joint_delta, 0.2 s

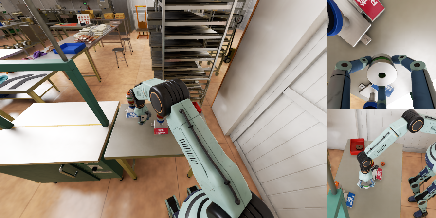R joints -13 48 70 -2 54 -71, 587 146 65, 0 0 -100, 7 100 0, 51, tips 0 -33 146, 30 17 146, -28 18 146. Torso joints 268. Base. Camera 49 182 718, 65 -24 -72, -35 -94 0

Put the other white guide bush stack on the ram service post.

R502454501501545442485t500521492i473485487m527483486
